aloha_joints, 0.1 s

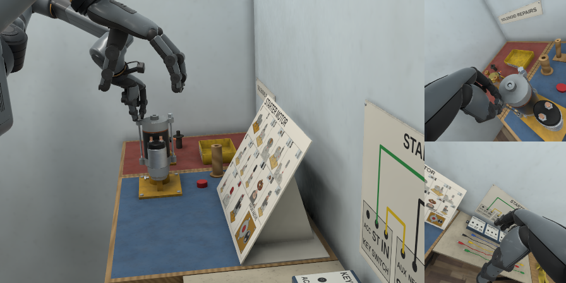R joints 57 79 -17 111 -101 96 -141, 501 -220 1286, 0 0 -100, 100 0 0, 96, tips 17 -13 122, 29 106 123, 6 107 125, -18 107 121. L joints 67 123 -77 137 -113 83 -66, 351 417 1063, 1 -1 -100, -22 -98 1, 0, tips 16 -36 123, 25 -59 124, 6 -45 64, -13 -42 56. Torso joints 735. Base. Camera 675 -1080 1461, -7 95 -31, 100 6 -5
[1.168, 2.141, -1.350, 2.387, -1.975, 1.444, -1.147, 0.00, 0.016, -0.036, 0.123, 0.025, -0.059, 0.124, 0.006, -0.045, 0.064, -0.013, -0.042, 0.056, 0.988, 1.383, -0.290, 1.934, -1.771, 1.678, -2.457, 1.00, 0.017, -0.013, 0.122, 0.029, 0.106, 0.123, 0.006, 0.107, 0.125, -0.018, 0.107, 0.121, 0.735, 0.000, 0.000, 0.000]

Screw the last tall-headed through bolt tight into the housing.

[1.168, 2.148, -1.348, 2.393, -1.974, 1.436, -1.151, 0.00, 0.019, -0.050, 0.118, 0.023, -0.045, 0.118, 0.006, -0.045, 0.064, -0.013, -0.042, 0.056, 0.984, 1.386, -0.287, 1.936, -1.770, 1.676, -2.457, 1.00, 0.017, -0.013, 0.122, 0.029, 0.106, 0.124, 0.006, 0.107, 0.125, -0.018, 0.107, 0.121, 0.736, 0.000, 0.000, 0.000]
